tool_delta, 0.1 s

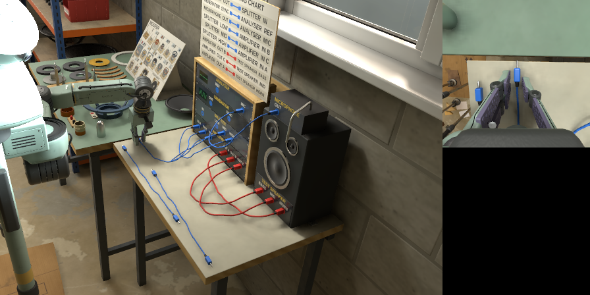R -266 931 1548, -11 98 19, 86 0 51, 21. Base. Camera 954, 4 52 85, 100 -7 0

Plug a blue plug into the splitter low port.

R500500500500500500479 B500500500
